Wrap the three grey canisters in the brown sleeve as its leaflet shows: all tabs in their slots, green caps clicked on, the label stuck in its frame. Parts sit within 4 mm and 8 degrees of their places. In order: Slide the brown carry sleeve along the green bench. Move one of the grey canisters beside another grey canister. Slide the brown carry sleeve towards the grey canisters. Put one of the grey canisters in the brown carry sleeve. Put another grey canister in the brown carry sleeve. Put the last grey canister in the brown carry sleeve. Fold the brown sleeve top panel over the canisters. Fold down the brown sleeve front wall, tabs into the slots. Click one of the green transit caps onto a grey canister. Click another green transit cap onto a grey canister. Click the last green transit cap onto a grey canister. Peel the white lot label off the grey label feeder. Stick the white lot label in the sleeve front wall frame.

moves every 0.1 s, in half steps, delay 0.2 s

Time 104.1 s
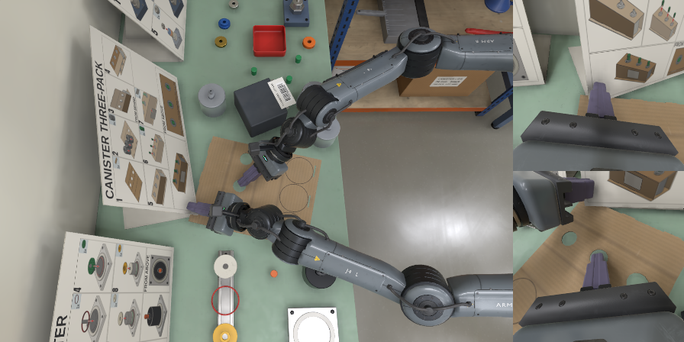C571 R493733320438569463449500586000e599680388 L460726302415546525528499596000e589692249

hold
L500526484497498500500
hold
hold
R542570518 L499526486
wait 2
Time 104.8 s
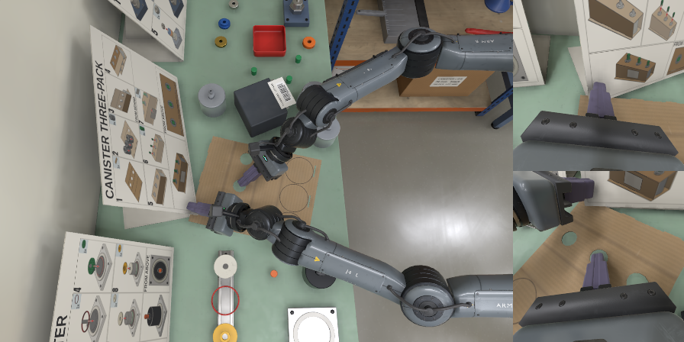C571 R493733320438569463449500586000e599680388 L460726302415546526529499596000e589692249

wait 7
R544570517
hold
L501524487
hold
L501526487498498499500
hold
hold
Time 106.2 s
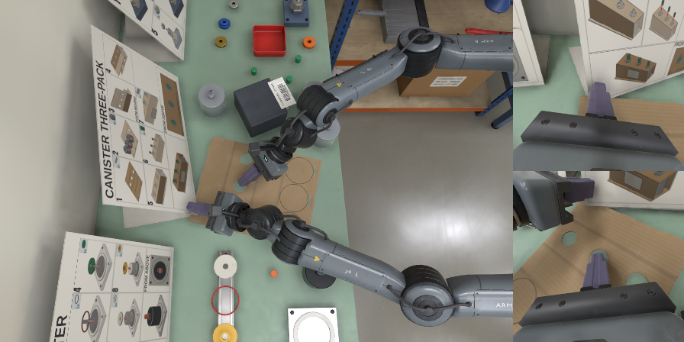C571 R493733320438569463449500586000e599680388 L460726302415546526529500596000e589692249

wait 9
R545570518
hold
hold
hold
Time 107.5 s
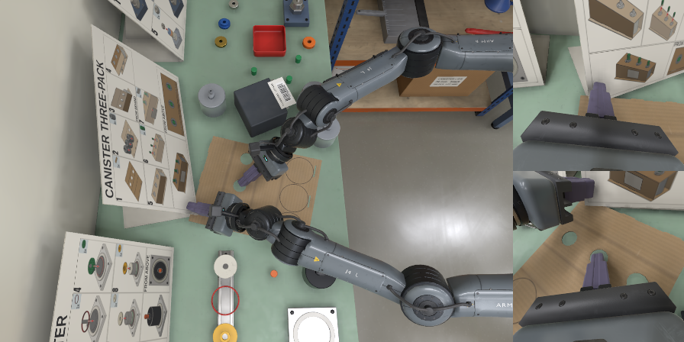C571 R493733320438569463449500586000e599681388 L460726302416547527530499595000e589691249

hold
hold
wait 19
R544570517511498481500
hold
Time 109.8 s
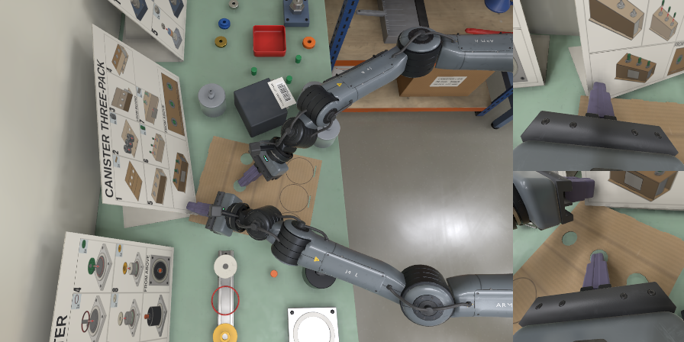C571 R493733320438569463449500586000e599681388 L460726302416547527530499595000e589691249

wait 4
R545570518
hold
R545570518511498481500
hold
hold
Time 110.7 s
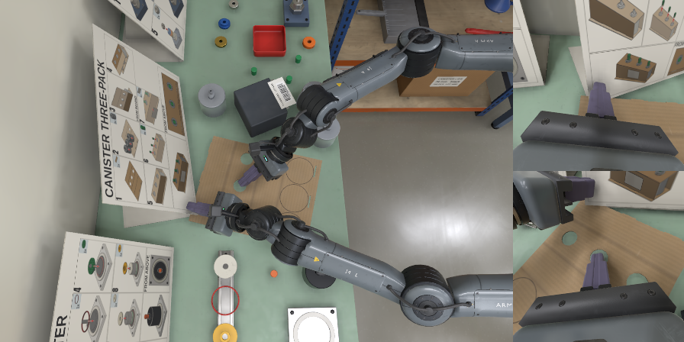C571 R493733320438569463448500586000e599680388 L460726302416547527530499595000e589691249

hold
L502526489
hold
R545570518511500481500
hold
R545570518511498481500
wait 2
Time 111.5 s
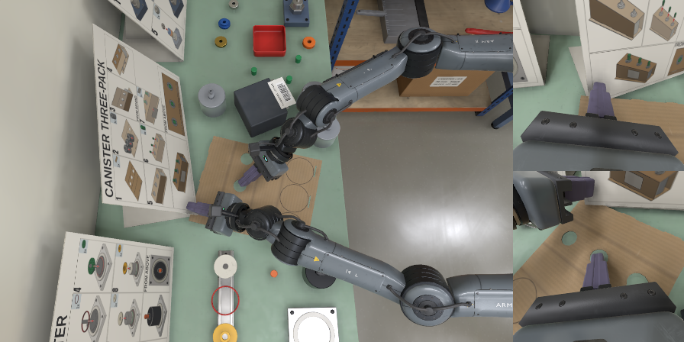C571 R493733320439570464449500586000e599680388 L460726302416547526530499596000e589691250

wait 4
R544570520511498481500
hold
hold
R544570520511500481500
hold
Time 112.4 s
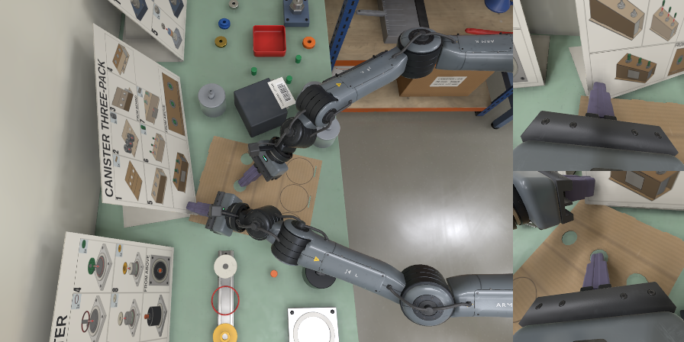C571 R493733320439570463448500586000e599680387 L460726302416547526530499596000e589691250

hold
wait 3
R545570518511498481500
hold
hold
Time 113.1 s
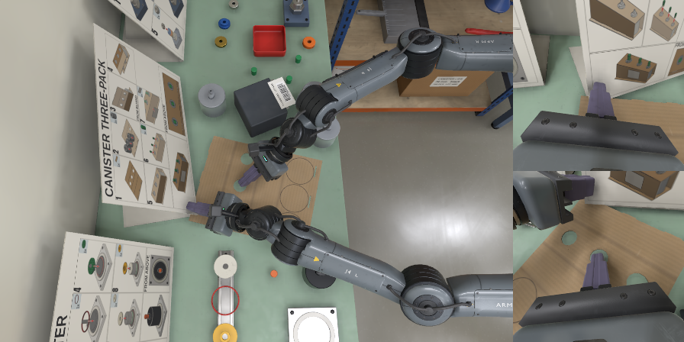C571 R493733320439571464449500586000e599680387 L460726302416547526530499596000e589691250

hold
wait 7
R544570520511498481500
hold
hold
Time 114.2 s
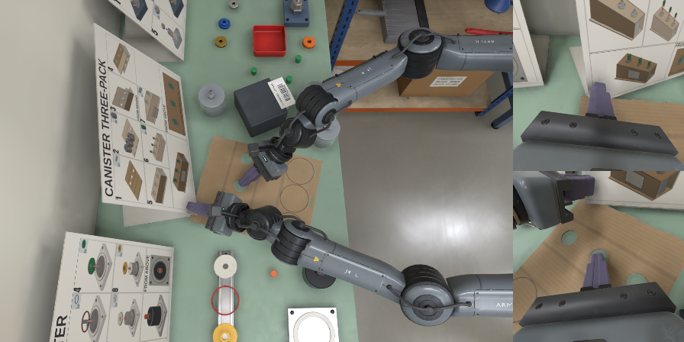C571 R493733320440571464449500586000e599679387 L460726302416546526530499595000e589691250

hold
hold
R544570520511500481500
hold
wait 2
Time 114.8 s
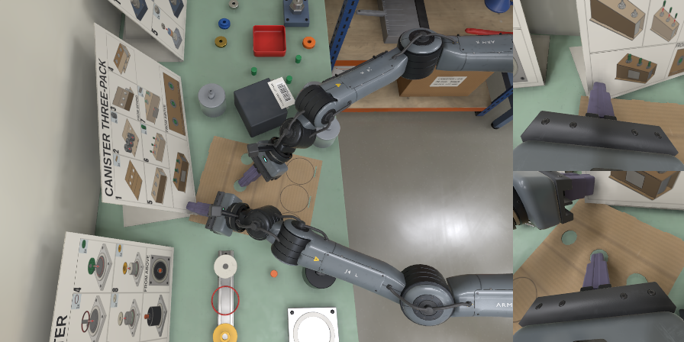C571 R493733320440572465449500586000e599679386 L460726302416547526530499596000e589691250

hold
hold
hold
R544570520511498481500
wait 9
R544570520511500481500
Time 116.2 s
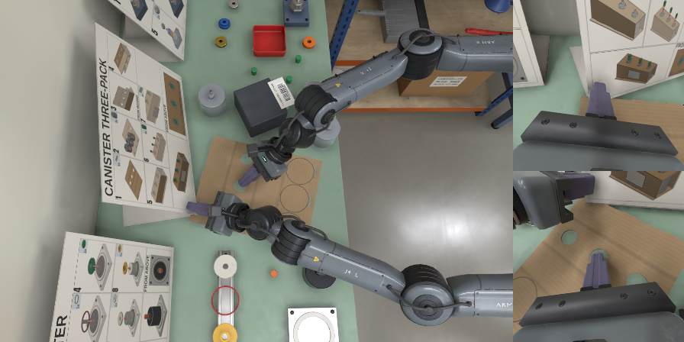C571 R493733320441572465448500586000e598679385 L460726302416546526530499596000e589691250

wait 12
R545570518
hold
hold
hold
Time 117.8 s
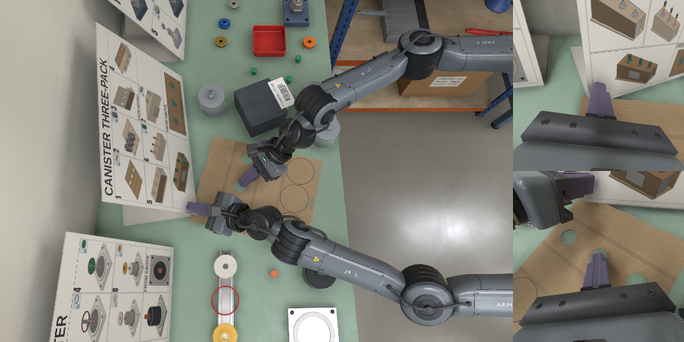C571 R493733320441573465449499586000e598678385 L460726302416547526530499596000e589691250

hold
hold
L502526489
hold
hold
hold
hold
hold
R547570520511498481500
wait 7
R545570518510498479500
hold
hold
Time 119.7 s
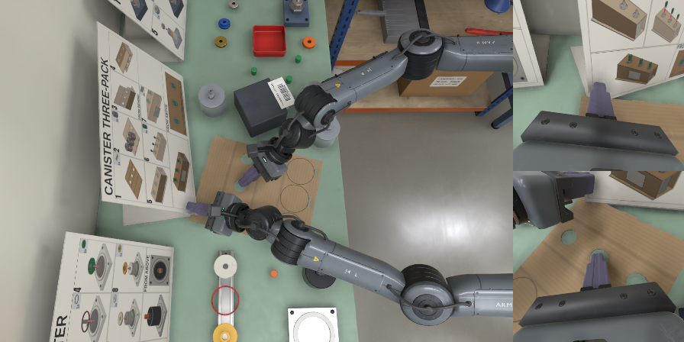C571 R493733320441573465449499586000e598678385 L460726302416547526529499596000e589691250

R547570520
hold
hold
hold
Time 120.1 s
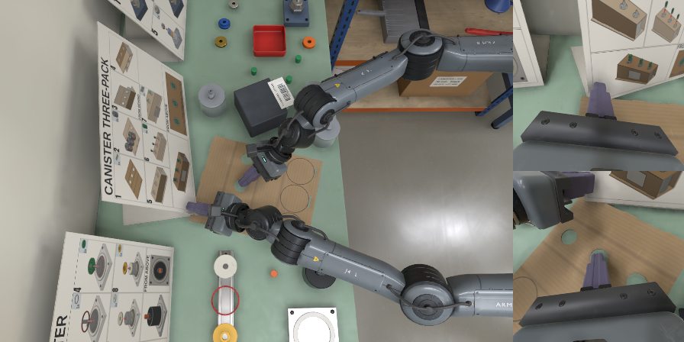C571 R493733320442573465449500586000e598678385 L460726302416547526529499596000e589691250

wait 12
R547570520511498481500
hold
hold
hold
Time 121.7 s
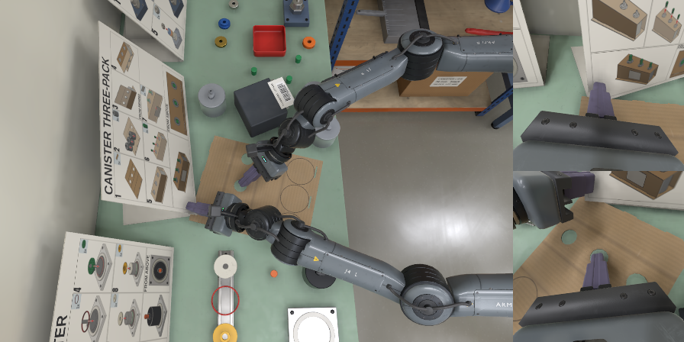C571 R493733320442574465448500586000e598678384 L460726302416547527530499596000e589691250

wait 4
R547570520511500481500
hold
R547570520511498481500
hold
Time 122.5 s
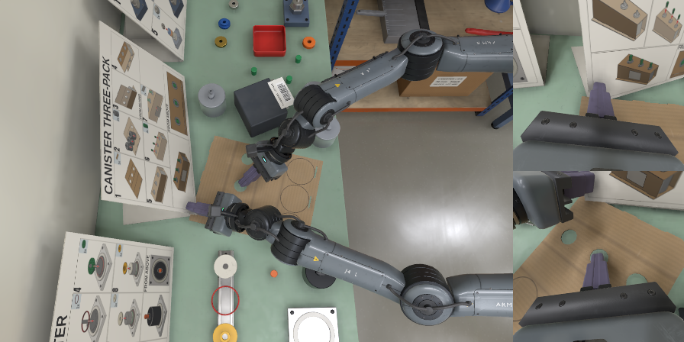C571 R493733320442574466449500586000e598678384 L460727302416547527530499596000e589691250

hold
hold
hold
hold
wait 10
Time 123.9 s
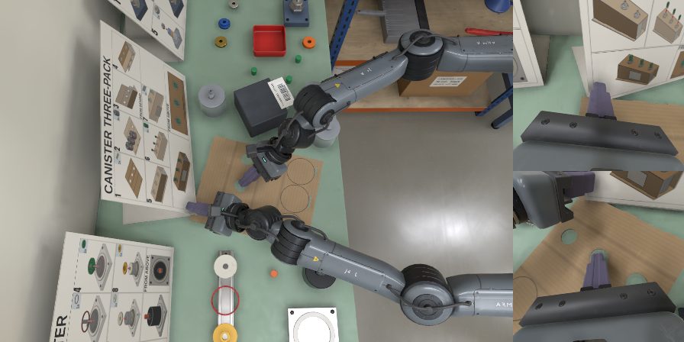C571 R493733320442574466449500586000e598678384 L460727302416547526529499596000e589691250

R547570520
L504526490
hold
hold
R547570520511498481500
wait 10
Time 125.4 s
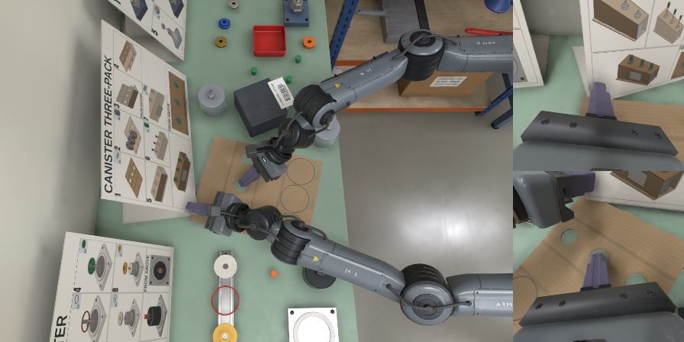C571 R494733320442574466448499586000e598677384 L460727302416547526529499596000e589691250

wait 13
R548570521
hold
hold
hold
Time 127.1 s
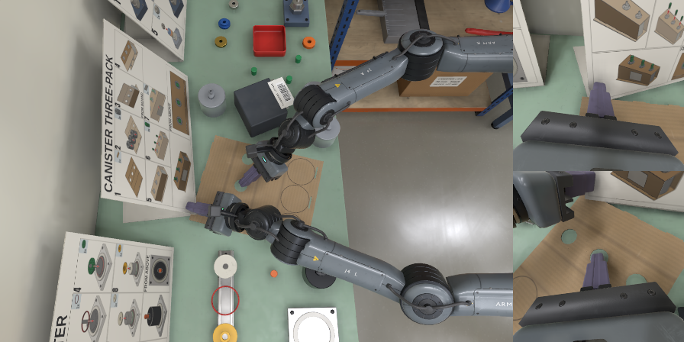C571 R494733320442574466448499586000e598678384 L460727302416547526529499596000e589691250

hold
hold
hold
hold
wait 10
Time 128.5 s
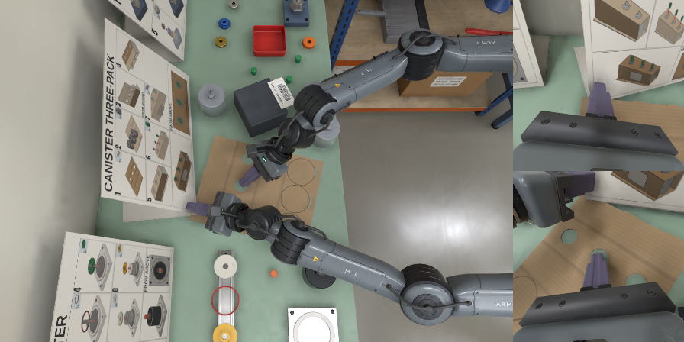C571 R494733320442574466448500586000e598678384 L460727302415546526530499596000e589691250

hold
hold
hold
hold
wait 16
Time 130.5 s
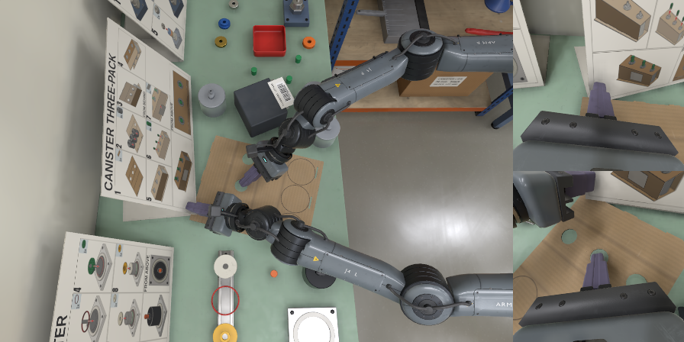C571 R494733320443574466448500586000e598678384 L460727302415546526530499596000e589691250

hold
hold
hold
R547570522
hold
hold
R547570522511500481500
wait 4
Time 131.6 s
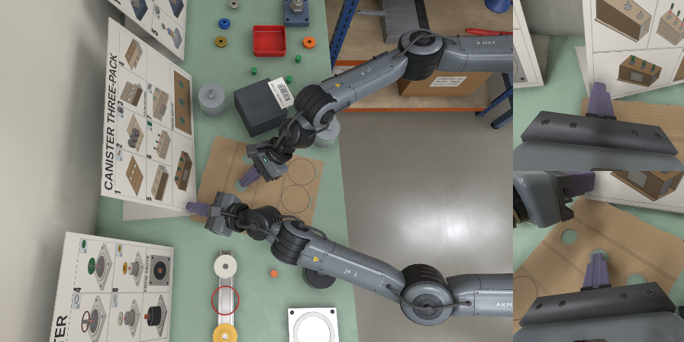C571 R494733320443574466449500586000e598678384 L460727302415546526530499596000e589691250

hold
hold
hold
hold
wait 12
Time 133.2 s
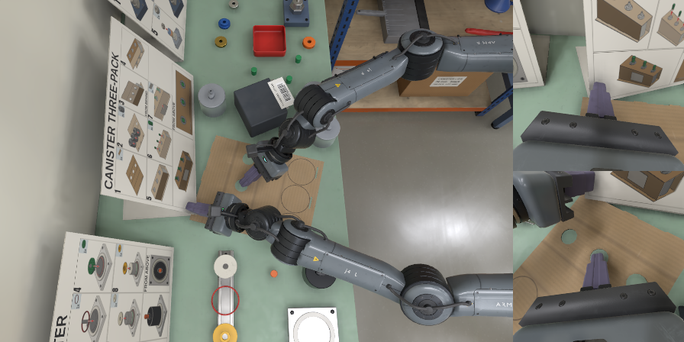C571 R494733320443574466449500586000e598678384 L460727302415546526529499596000e589691250

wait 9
R545568521 L505520494
R544566520 L507514495
R542562518 L507510495
R541560517 L508506497
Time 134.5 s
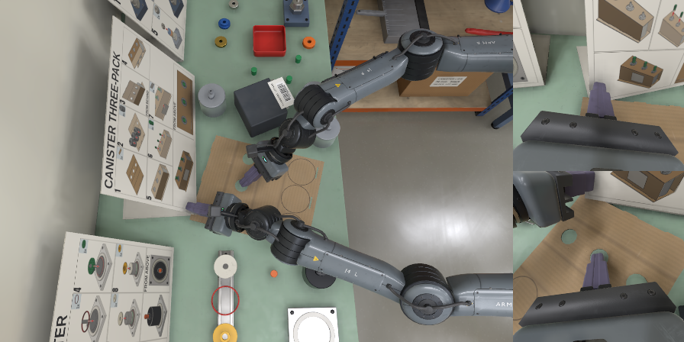C571 R494733320443575466449500586000e598677384 L460727302416547526529499596000e589691250

R539558516 L510504498
R536558516 L508504499
L508506507
L507508517
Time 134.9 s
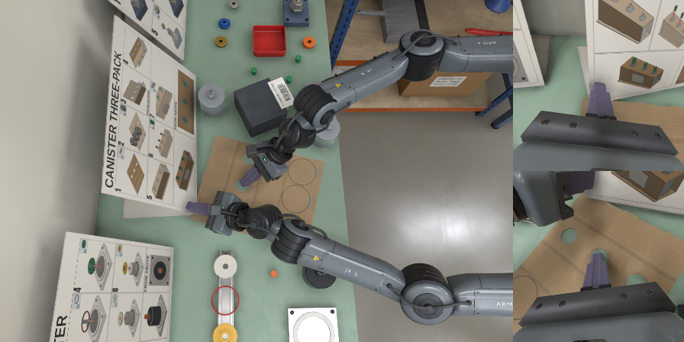C571 R494733320444576466449500586000e598677383 L460726302416547525529500596000e588691250

L508508528
L508510533
L509512529
R510508501501500498510 L511508494
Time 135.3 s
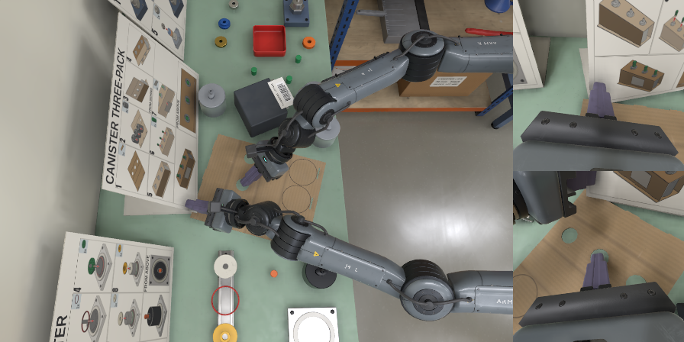C571 R495733320445576467449500586000e598676383 L459725304415547524528500596000e588689253

R510506501500500500505
hold
R504510501 L500500503500500500500
hold
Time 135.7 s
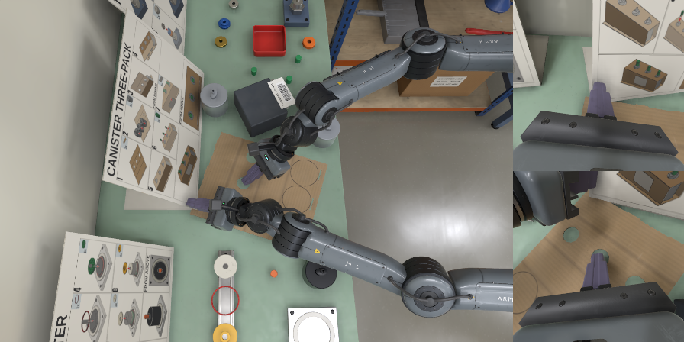C571 R496732321444575466449500586002e598676384 L461726304415547524528500596000e588689253

L502502501
hold
hold
hold
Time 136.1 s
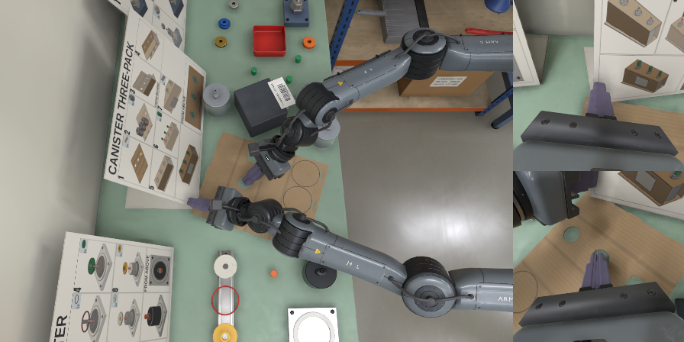C571 R496732321444576467449500586000e598676384 L460726304415547524528500596000e588689253

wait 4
R500510500503500497500
R498510499504502495500
R494508498
R494508498503502497500
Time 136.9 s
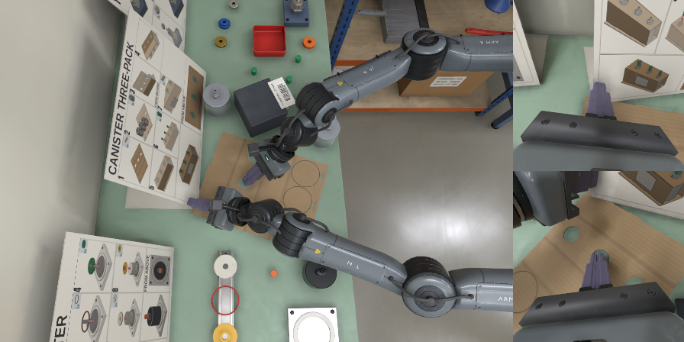C571 R496733321445577467449500586000e598676383 L461726305415547524528500596000e588689253

R494508498502502494500 L505500507502502501500
R493508496 L511500515502504504500
R494512498501502498500 L508502521500504506500
R500516500 L505502525502506507500
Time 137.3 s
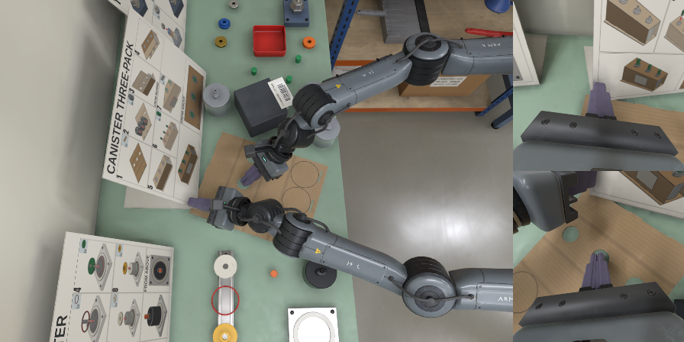C571 R495733321447579469450500587000e597673377 L461726305415547525528500596000e588689253

R504516501 L502500528502508507500
R507518504 L500502524502508507500
R512518508 L498502514
R516520509 L496504505
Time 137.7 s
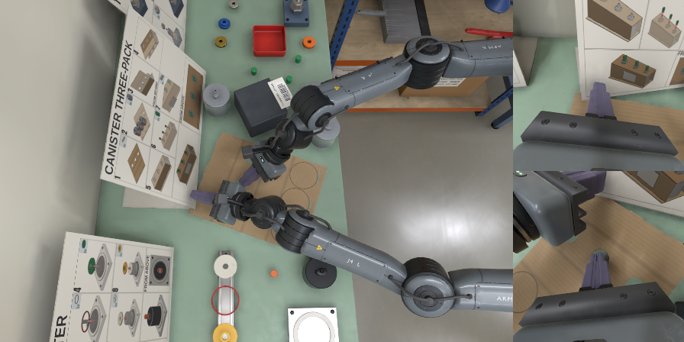C571 R494733320447579469450500587000e597673376 L462726310414543529533500595000e589691253

R516522509 L499504502
R516524509 L502506501
R516526509504500495500 L504508498
R518528510 L506508500
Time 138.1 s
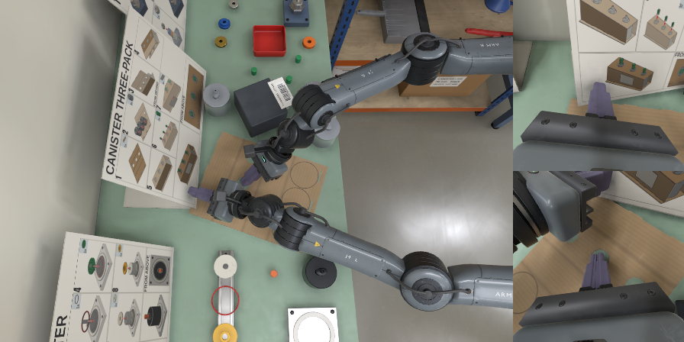C571 R495733321446578469451501587000e597675379 L460726312414541531534500594000e589690256

R519532509 L507510498
R519534509 L507512498
R521536510
R522538511 L507514498
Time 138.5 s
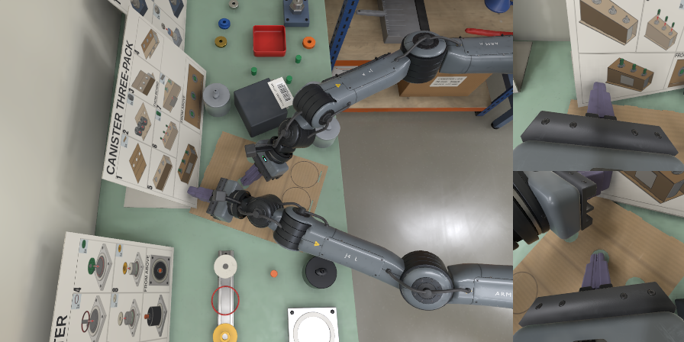C571 R495733321445578469451500587000e597675381 L460726312414540531535500594000e589690257

R523540510 L505516497
R525542511
R528544511 L507516495
R528548511 L507518495
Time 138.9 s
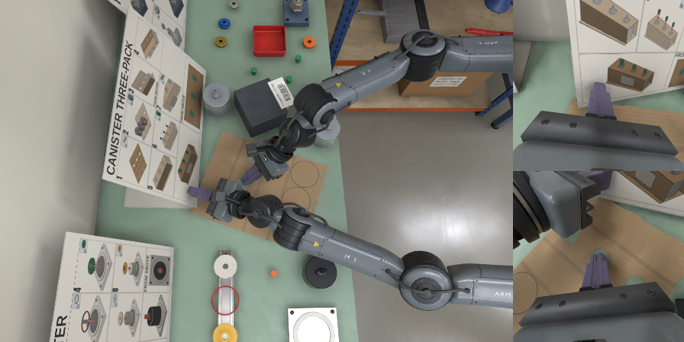C571 R495733321445577468451500587000e598676382 L460726312414540532535500594000e589691257

R529550512 L507520495
R531552514
R533554513 L505522494
R533556513
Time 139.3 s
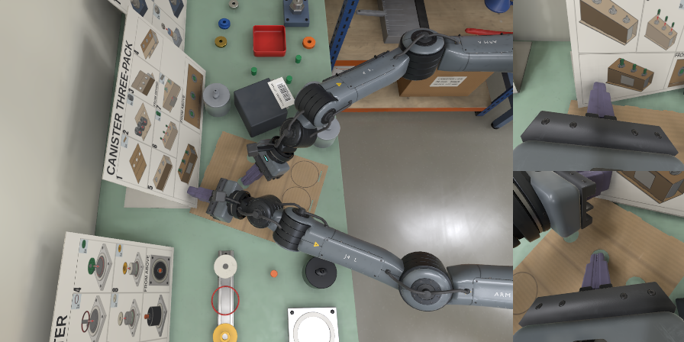C571 R495733321444576468451500587000e598677384 L460726312414540532535500594000e589691256

R535560515 L507524492
R538562514 L507526492
R539564516
R539566516
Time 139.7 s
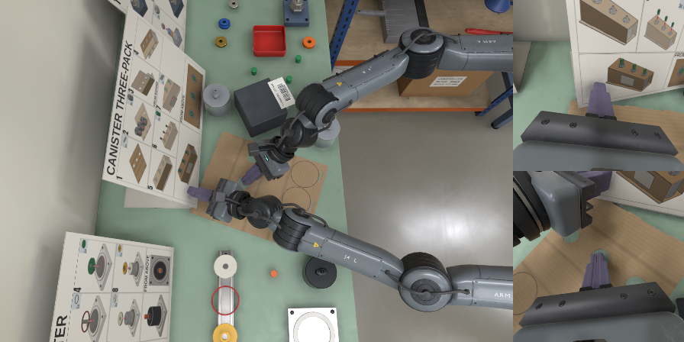C571 R495733321443575468451500587000e598677385 L460726312414540532535500594000e589691256

R541568517
R544570517
hold
hold
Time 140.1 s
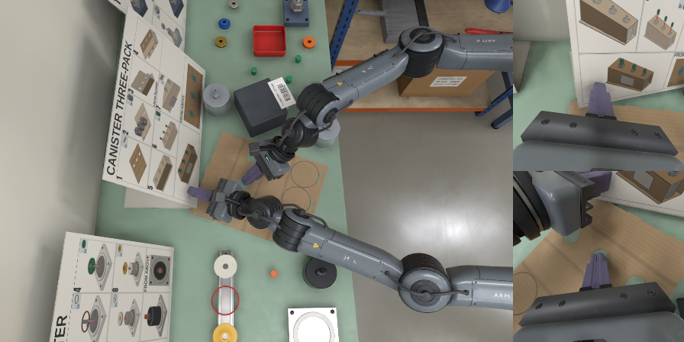C571 R495733321442575467451500587000e599678387 L460726312414540533535500594000e589691256

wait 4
L507526492498498499500
hold
hold
hold
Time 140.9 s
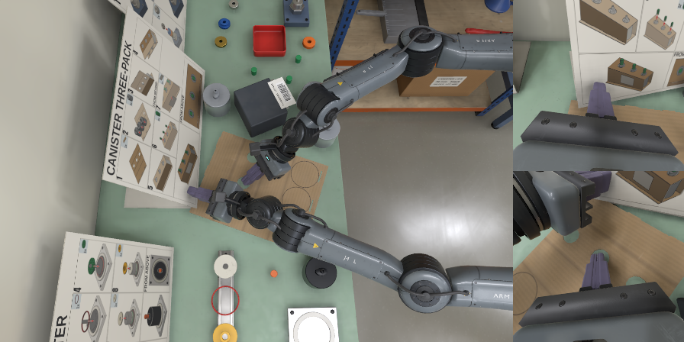C571 R495733321442574467451500587000e599678387 L460726312414540533536500593000e589691255

hold
hold
hold
R544572517
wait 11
R545572518
hold
hold
hold
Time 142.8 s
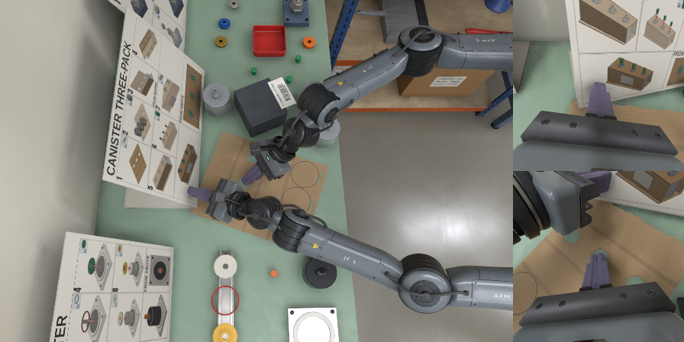C571 R496733321441574467451500587000e599679388 L460726312414540533536500593000e589691255

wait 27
L505524491
hold
R545570518
hold
hold
hold
hold
hold
hold
hold
hold
hold
hold
hold
hold
hold
hold
hold
R545570518
